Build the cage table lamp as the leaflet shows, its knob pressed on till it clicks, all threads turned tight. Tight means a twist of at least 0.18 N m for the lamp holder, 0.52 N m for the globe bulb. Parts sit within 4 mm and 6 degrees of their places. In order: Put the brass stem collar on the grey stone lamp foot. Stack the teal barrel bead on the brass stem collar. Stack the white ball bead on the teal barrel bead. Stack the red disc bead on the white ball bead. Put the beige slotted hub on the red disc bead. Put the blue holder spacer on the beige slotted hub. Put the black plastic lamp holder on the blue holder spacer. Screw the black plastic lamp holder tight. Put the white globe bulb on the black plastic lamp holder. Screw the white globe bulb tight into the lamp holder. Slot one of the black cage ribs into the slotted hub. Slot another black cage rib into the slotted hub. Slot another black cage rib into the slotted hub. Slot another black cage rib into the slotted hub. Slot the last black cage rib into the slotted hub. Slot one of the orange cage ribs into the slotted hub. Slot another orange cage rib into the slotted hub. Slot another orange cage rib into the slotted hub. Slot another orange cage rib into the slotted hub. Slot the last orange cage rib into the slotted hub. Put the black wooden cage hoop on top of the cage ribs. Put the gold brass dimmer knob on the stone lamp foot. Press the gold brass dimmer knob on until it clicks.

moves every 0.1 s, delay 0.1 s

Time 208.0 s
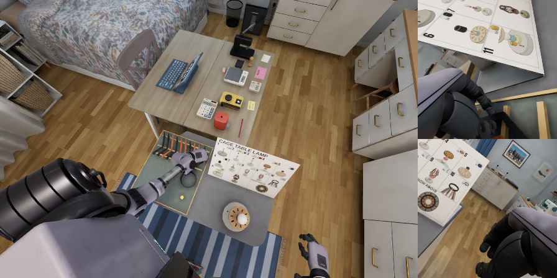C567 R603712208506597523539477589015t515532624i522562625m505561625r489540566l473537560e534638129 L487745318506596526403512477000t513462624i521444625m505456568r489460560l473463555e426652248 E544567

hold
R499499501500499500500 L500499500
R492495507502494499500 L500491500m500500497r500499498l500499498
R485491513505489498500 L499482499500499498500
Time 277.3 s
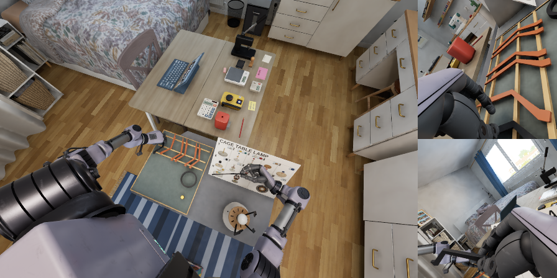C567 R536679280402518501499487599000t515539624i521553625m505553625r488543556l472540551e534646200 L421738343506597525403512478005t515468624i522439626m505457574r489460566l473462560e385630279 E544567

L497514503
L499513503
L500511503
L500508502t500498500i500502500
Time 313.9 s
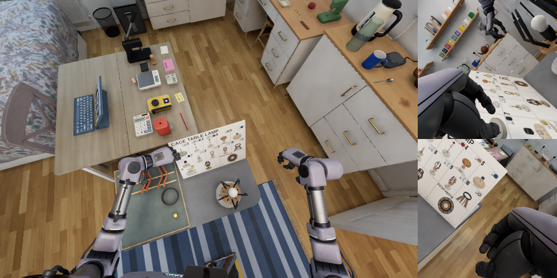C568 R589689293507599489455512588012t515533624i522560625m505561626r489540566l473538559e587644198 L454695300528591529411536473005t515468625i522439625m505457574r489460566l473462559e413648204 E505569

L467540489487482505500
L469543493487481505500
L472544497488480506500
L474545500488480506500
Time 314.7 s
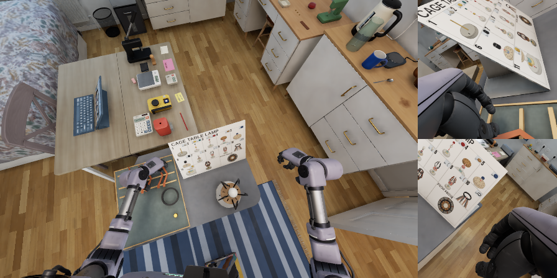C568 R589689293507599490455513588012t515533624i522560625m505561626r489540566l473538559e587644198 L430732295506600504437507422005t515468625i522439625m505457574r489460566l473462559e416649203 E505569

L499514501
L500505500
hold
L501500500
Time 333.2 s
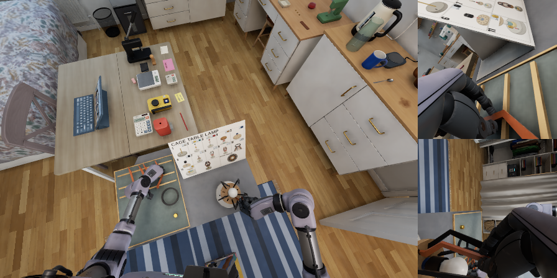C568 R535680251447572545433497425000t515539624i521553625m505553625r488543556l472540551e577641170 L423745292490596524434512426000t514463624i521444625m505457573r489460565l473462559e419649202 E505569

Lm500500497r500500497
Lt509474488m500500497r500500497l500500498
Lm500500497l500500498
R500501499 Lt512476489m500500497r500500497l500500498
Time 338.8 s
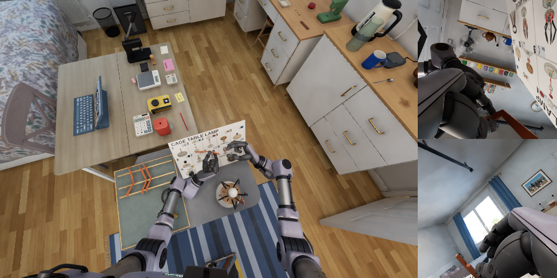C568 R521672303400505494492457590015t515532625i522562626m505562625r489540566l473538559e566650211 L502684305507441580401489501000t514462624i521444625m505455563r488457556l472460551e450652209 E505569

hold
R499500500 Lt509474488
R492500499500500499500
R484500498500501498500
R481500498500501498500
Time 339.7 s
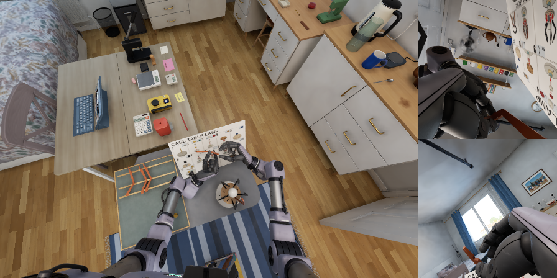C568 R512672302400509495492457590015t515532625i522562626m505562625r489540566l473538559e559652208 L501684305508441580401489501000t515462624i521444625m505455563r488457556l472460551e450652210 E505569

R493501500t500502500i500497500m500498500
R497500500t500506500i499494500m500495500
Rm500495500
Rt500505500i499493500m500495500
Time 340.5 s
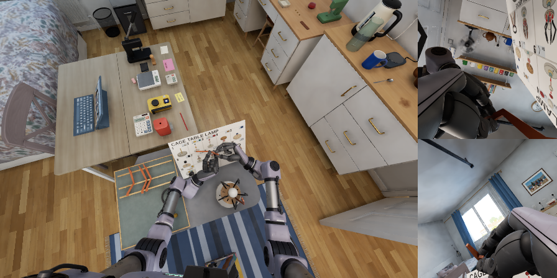C568 R509672302400509495492457590002t515537625i521554627m505554626r489540566l473538559e556652208 L502684305508441580401488501000t515462624i521444625m505455563r488457556l472460551e450652210 E505569

Rt503527488i499486494m500490494r500500497
Rt504529486i499484493m500488493l500500497
Ri499483493m500487493r500500497
Rt504528487r500500497l500500498
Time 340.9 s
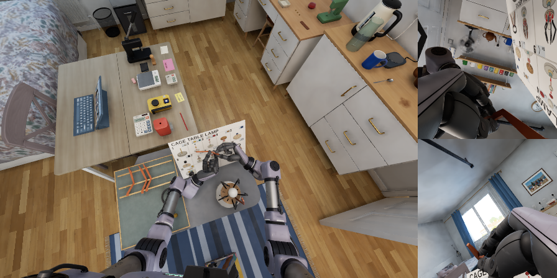C568 R509672302400509495492457590000t515539624i521553626m505554625r489540563l473538557e556652208 L502684305508441580401488501000t515462624i521444625m505455563r488457556l472460551e450652210 E505569

Rl500500498
Rr500500497l500500498
hold
Rr500501497l500501498
hold
Lt505480492i498521490
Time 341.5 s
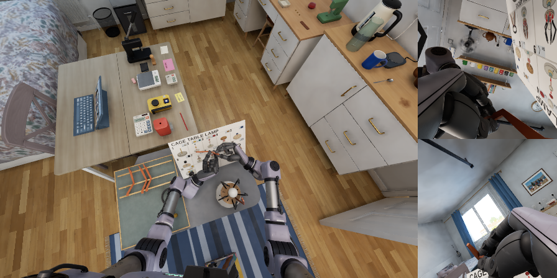C568 R509672302400509495492457590000t514539624i521553626m505553625r488541558l473538553e556652208 L502684305508441580401489501000t515462624i521444625m505455563r488457556l472460551e450652210 E505569

Rr500501498l500501498 Lt502493498i500507497
Lt500501500i500499500
hold
Lt501501500
Lt501501500i500500499
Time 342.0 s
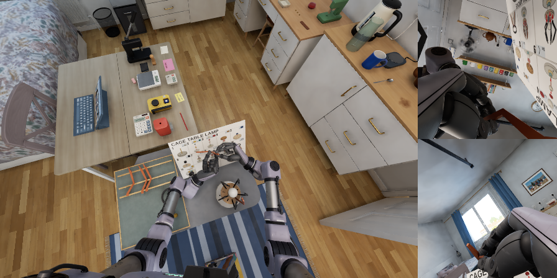C568 R509672302400509495492457590000t514539624i521553626m505554625r488542556l472540551e556652208 L502684305508441580401489501000t515464624i521442626m505455563r488457556l472460551e450652210 E505569

Lt501503500i500498500
R499500500 Lt500507500i500494500m500501503r500501503l500501502
Lt500506500m500501506r500502506l500501504
Li500497500r500503507l500501504
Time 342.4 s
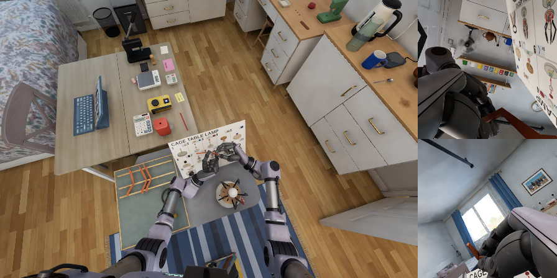C568 R509672302401509495492457590000t514539624i521553626m505554625r488542556l472540551e556652208 L502684305508441580401488501005t516467624i522439625m505455564r488457556l472460551e450652210 E505569

Lt500501500m500500506r500502506l500501505
Li500501500m500500505r500501504l500501504
Lm500501505r500500503l500501504
hold
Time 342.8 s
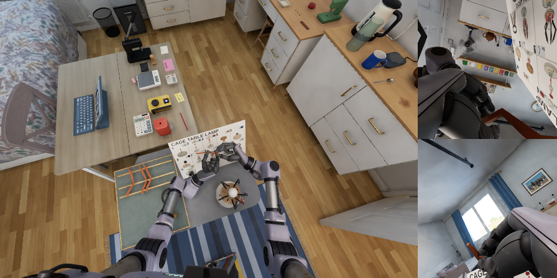C568 R508672302401509495492457590000t514539624i521553626m505554625r488542556l472540551e556652208 L502684305508441580401488501010t515471624i522436625m505456571r489460564l473462557e450652210 E505569

L500501499
Rt505528487i499483492m500488494r500501500l500501500 L499506492
L498512484501500501500t500499500i500501500
L493517478505499507500t500497499i500503499
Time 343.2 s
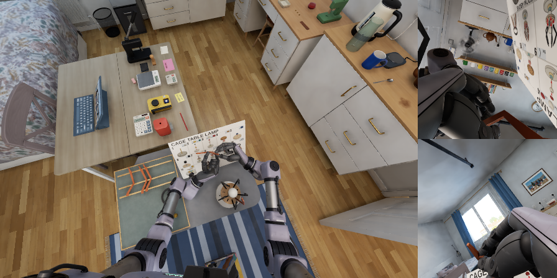C568 R508672302401509495492457590000t514539624i521553626m505554625r488543556l472540551e556652208 L501686302508441580401488501009t515471624i522437625m505457574r489460566l473462559e450652209 E505569

R502500499501500499500 L489518478510498513500t501488497i499511497m500500498r500500498l500500499
R510499498503501494500 L484516482516497519500t500498500i500501500m500499500r500500501l500501500
R520499495505502486500 L480514486520497524500t500493498i499506498m500500499r500500499l500500499
R531500488504501479500 L477512489522497526500t499505502i500495502m500500501r500500501l500500501
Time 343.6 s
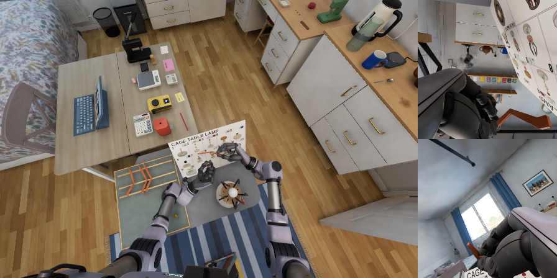C568 R511672301401515496490455589000t515539624i521553626m505554625r488543556l472540551e557652207 L496692293520430569406467494000t516464623i521443624m505456573r489460565l473463559e446652209 E505569

R538501481502500475500 L475511489523498526500
R540501476499498475500 L474510491523499524500
R541502472495497475500 L472509492524500524500
R539503470492496476500 L470508494524501524500
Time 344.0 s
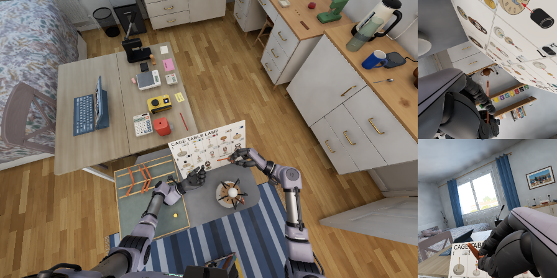C568 R528674292413550495473461588000t515539624i521553626m505554625r488543556l472540551e570650196 L486697288547423543424440475005t515468624i522439626m505457574r489460566l473462560e436652211 E505569

R537503468489495479500 L470508494523502524500
R532502469486495484500 L469507495524503523500
R528501471485495489500 L468507495525504523500
R521501477486496494500 L468506497525505523500
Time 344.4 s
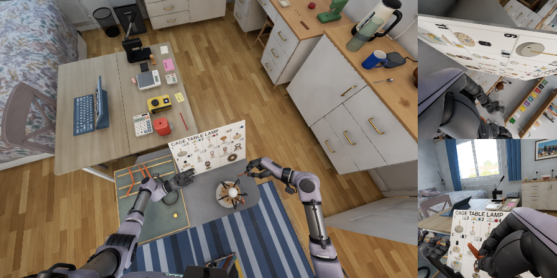C568 R544676278431570479459486590000t515539624i521553626m505554625r488543556l472541551e586643186 L474701284574434514447430453005t515468625i522439626m505457574r489460566l473462560e425651213 E505569

R514501483488498497500 L468506497524505523500
R507501491493499499500 L467506498524506523500
R501500497498499500500 L469506499524507522500
L470506500524508522500
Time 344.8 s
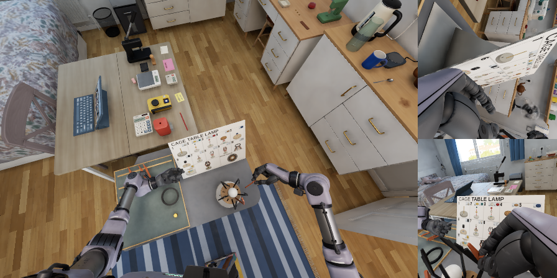C568 R549676271435569468456500590000t515539624i521553626m505554625r488543556l472541551e594638184 L461705282592463488465436432005t515468625i522439626m505457574r489460566l473462560e414649214 E505569

Rt506528487m500488493 L469506500524509523500
L470506500523509522500
L470507501524509522500
L471507501523510522500
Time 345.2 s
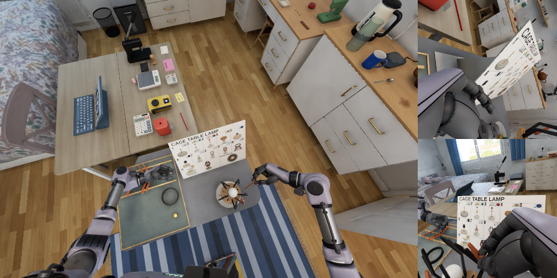C568 R549676272435569468456500590000t515540624i521553626m505552624r488543556l472541551e595638185 L447709282595504469474454415005t515468625i522439626m505457574r489460566l473462560e405645214 E505569

Ri498481492m500492496 L473507501522510522500
L473508501523510522500
L473509500523510522500
L474510501523511523500
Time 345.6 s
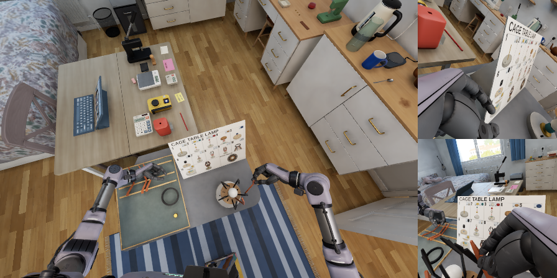C568 R549676272435569468456500590000t516541624i521554626m505552624r488543556l472541551e595638185 L435714282581545464472476407005t515468625i522439626m505457574r489460566l473462560e399642211 E505569

L475510501523511524500
L476511501523511523500
L477512500522510523500
Rt504526488i498480491 L478514500522510524500
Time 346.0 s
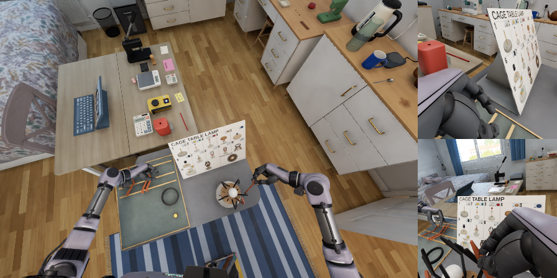C568 R549676272435569468456500590000t516541624i521554627m505552624r488543556l472541551e595638185 L423720283554580474461497408005t515468625i522439626m505457574r489460566l473462560e394639206 E505569

L480515501522510524500
L482516501522510524500
L484516500522509524500
L486517500520508524500
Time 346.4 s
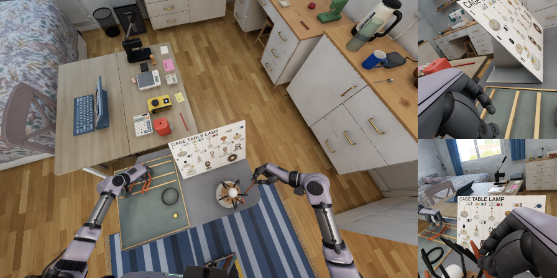C568 R549676272435569468456500590000t516541624i521554626m505552624r488543556l472541551e595638185 L413727284519598499446509416005t515468625i522439626m505457574r489460566l473462560e395639198 E505569

L488519501518507522500
L492520502513505516500
L495519503509503510500
L497513502505502505500
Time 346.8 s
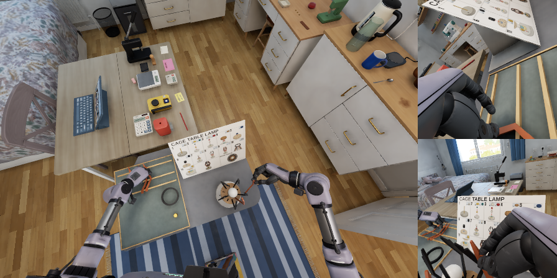C568 R549676272435569468456500590000t516541624i521554626m505552624r488543556l472541551e594638185 L407735286492597522435512425005t515468625i522439626m505457574r489460566l473462560e402641194 E505569

L499505500501500502500
hold
hold
R497500498502502499500 L499506501
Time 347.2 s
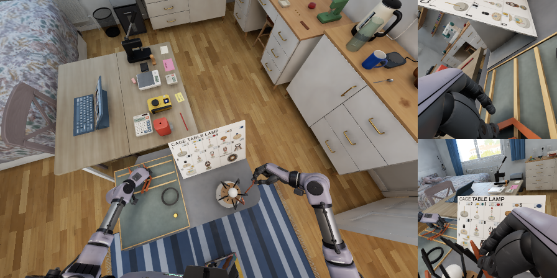C568 R549676272435569468456500590000t516541624i521554626m505552624r488543556l472541551e594638185 L406737286490596524435512425005t515468625i522439626m505457574r489460566l473462560e404643195 E505569

R494500496504504499500 L498513502500501499500
R491501493506506498500 L498515502
R487501491508508497500 L498514503500500500500
R484501488510509497500i498479490m500493496 L499511502
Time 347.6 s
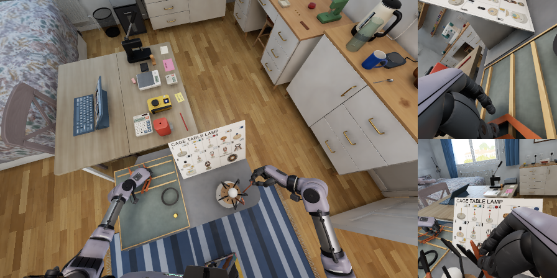C568 R546676270435572477462495592000t516541624i521554626m505552624r488543556l472541551e593638179 L406742287490596525434512426005t515468625i522439626m505457574r489460566l473462560e404644199 E505569

R484500488511510497500 L499508501t500497500i500502500
R485501489510509497500 Lt500494500i499505500
R488503492508508498500 Lt500494500
R493506496505505499500 Lt500494500i499506500
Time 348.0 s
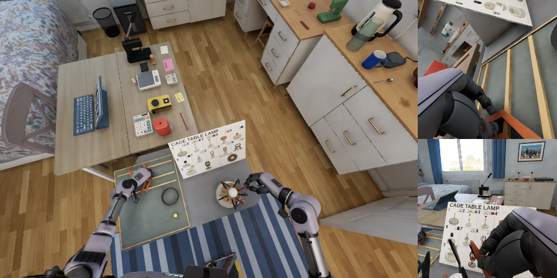C568 R540677266437577497474483595000t515541624i521554626m505552624r488543556l472541551e581638165 L405745287490596524434512426000t515465625i521442626m505457574r489460566l473462560e406645202 E505569

R497508498503502500500 L500501501t501494498i500506498
R499506499 Lt502484494i499516493m500500498r500500498l500500498
R500502499500500500500 Lt504475488i498525486m500500497r500500497
Lt505472487i498527485m500500497l500500497
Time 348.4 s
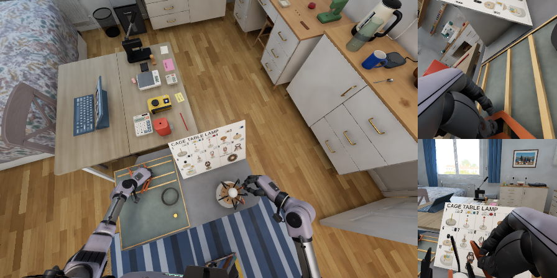C568 R538679265437577502477479595000t515541624i521554626m505552624r488543556l472541551e575638161 L405745288490596524434512426000t514462624i521444626m505457573r489460565l473462559e406645203 E505569

Li498527486m500500497r500500497
Lm500500497r500500497l500500498
Lt510474488m500500497l500500498
R500500501 Lt511474488m500500497r500500497l500500498
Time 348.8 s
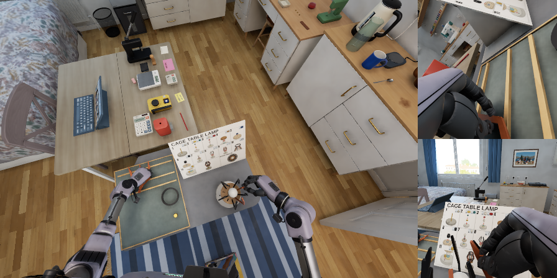C568 R538679265437577502477479595000t515541624i521554626m505552624r488543556l472541551e575638161 L405745288490596524434512426000t509461623i521446625m505457569r489460561l473462556e406645203 E505569

R500501501t503526488m500493497
R500502501 Lt512474489i498526486m500500497r500499497l500499498
R500503501
R500503500 Lt513474488m500500497l500499498
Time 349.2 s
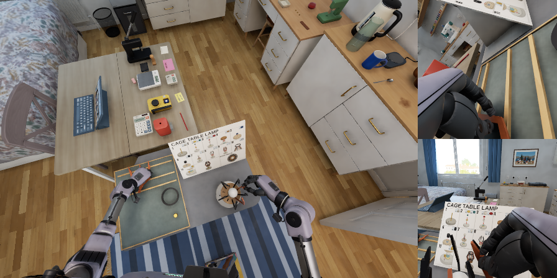C568 R539680265437577502477479595000t514541624i521554626m505553625r488543556l472541551e574638161 L405745288490596524434512426000t509460623i521446625m505456566r488459558l473462554e406645203 E505569

R500503500 Lm500499498r500499499l500499498
R500505500
R500500500
Lt512473488i498527485m500499499r500499499l500499499
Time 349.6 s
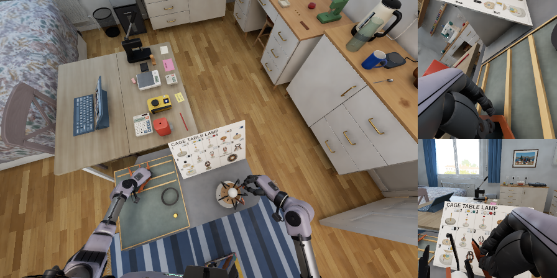C568 R539681266437577502477479595000t514541624i521553626m505553625r488543556l472541551e574638162 L406745288490596524434512426000t511461623i521445625m505456563r488458556l472461551e406645203 E505569

hold
hold
Rt506525488m500491495
hold
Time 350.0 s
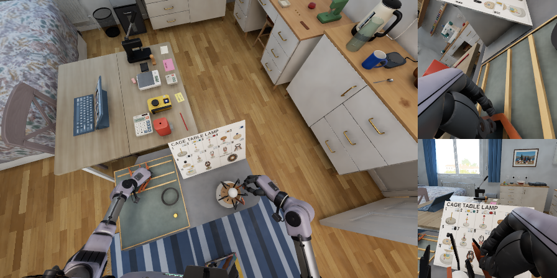C568 R539681266437577502477479595000t513541624i521553626m505553625r488543556l472541551e574638162 L405745288490596524434512426000t513462624i521445625m505455562r488457556l472460551e406645203 E505569

hold
R500498500
R500497500
R500497500
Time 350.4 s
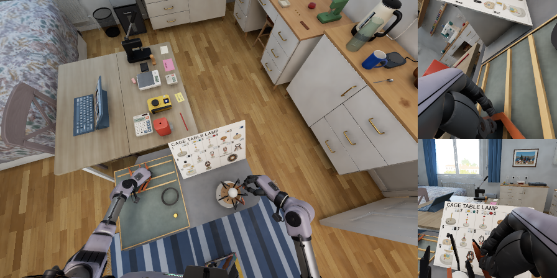C568 R538680266437577502477479595000t513541624i521553626m505553625r488543556l472541551e574638161 L405745288490596524434512426000t513462624i521445625m505455562r488457556l472460551e406645203 E505569

R500497500t507524489m500490495
hold
hold
hold
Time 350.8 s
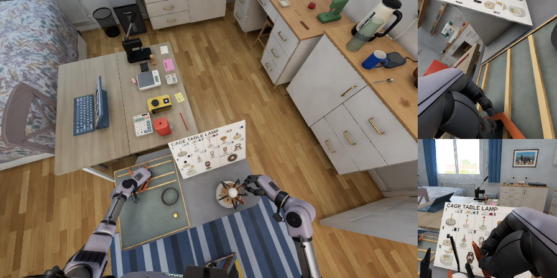C568 R538679266437578502477479595000t514541624i521553626m505553625r488543556l472541551e574638161 L405745288490596524434512426000t513462624i521445625m505455562r488457556l472460551e406645203 E505569

R500500499500501499500
R499500499499501498500
R499500500499502497500
R499499500499502497500
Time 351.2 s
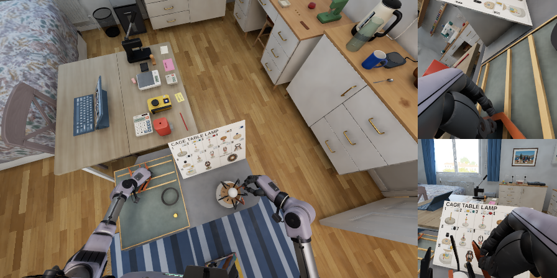C568 R538679265438579502478480596000t514541624i521553626m505553625r488543556l472541551e573638161 L405745288490596524434512426000t513462624i521445625m505455562r488457556l472460551e406645203 E505569

R499499499499502496500
R499499499499503495500
R498500500498503495500 Lt511472487
R499500500498502496500
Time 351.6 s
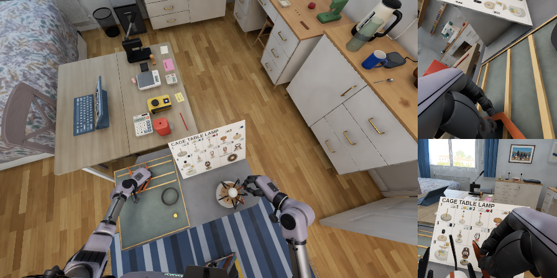C568 R538679265444583503481483597000t515541624i521553626m505553625r488543556l472541551e566639160 L405745288490596524434512426000t514462624i521445625m505455562r488457556l472460551e406645203 E505569

hold
R500499500500500499500
hold
R500500500500501499500
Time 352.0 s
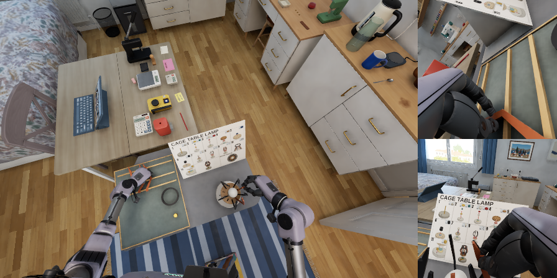C568 R538679265446584503481485597000t515541624i521553626m505552625r488543556l472541551e561640160 L405745288490596524434512426000t516463624i521445626m505455562r488457556l472460551e406645203 E505569

hold
hold
R499500500 Lt507472487
R499500500500500499500
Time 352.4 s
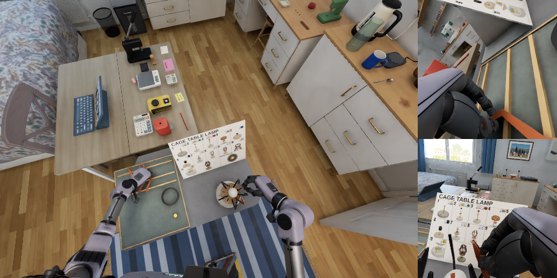C568 R538679265447585503482485597000t515541624i521553626m505552625r488543556l472541551e560641160 L405745288490596524434512426000t516463624i521445626m505455562r488457556l472460551e406645203 E505569

hold
hold
R500500500499501499500
hold
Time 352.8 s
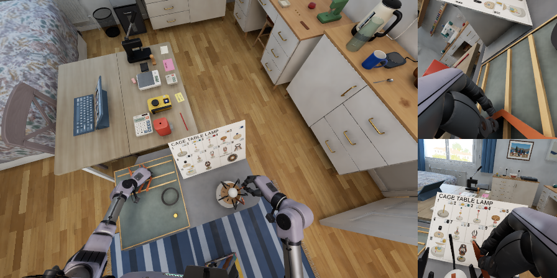C568 R538679265448585503482485597000t515541624i521553626m505552625r488543556l472541551e559641160 L405745288490596524434512426000t516463624i521445626m505455562r488457556l472460551e406645203 E505569

hold
hold
Lt506472487
hold
hold
